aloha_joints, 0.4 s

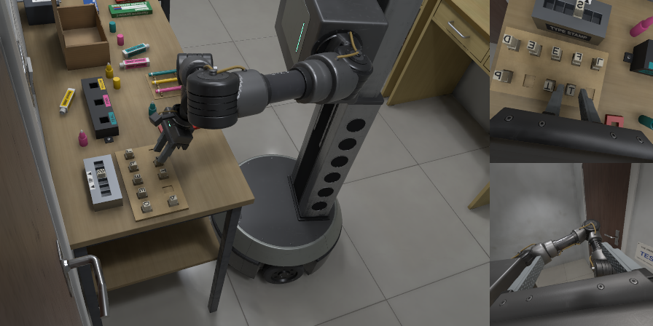R joints 89 20 -37 137 -51 -7 -58, 315 64 496, -4 100 -7, 100 4 7, 110. L joints 103 29 -120 126 -73 -27 20, 501 243 53, 40 11 -91, 25 -97 0, 29. Torso joints 654. Base. Camera 535 1114 1070, -20 -62 -76, -98 14 14
[1.794, 0.507, -2.086, 2.195, -1.271, -0.476, 0.341, 0.27, 1.548, 0.354, -0.653, 2.398, -0.896, -0.116, -1.018, 1.00, 0.654, 0.000, 0.000, 0.000]

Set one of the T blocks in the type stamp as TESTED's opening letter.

[1.752, 0.491, -2.098, 2.172, -1.266, -0.514, 0.339, 0.27, 1.549, 0.353, -0.653, 2.398, -0.896, -0.117, -1.017, 1.00, 0.654, 0.000, 0.000, 0.000]
